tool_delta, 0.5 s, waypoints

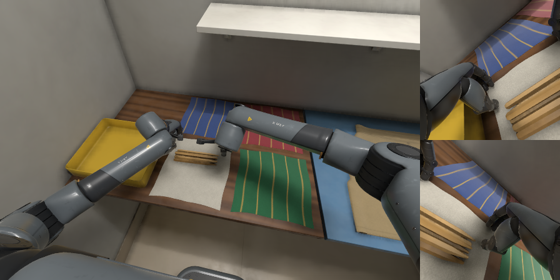R 60 604 453, 0 100 0, 20 0 98, 32, tips 17 23 123, 26 71 125, 6 71 124, -13 40 67. L -141 609 501, 2 100 1, -19 1 -98, 32, tips 17 -22 124, 26 -71 125, 6 -71 124, -13 -40 66. Base. Head 11 50. Camera 627, 0 77 64, 100 0 0

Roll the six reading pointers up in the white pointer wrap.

R500500506500500500501t499499500i500500500m500500500r500500500 L500500505500500500499t500500500i500500500m500500500r500500500 B500500500
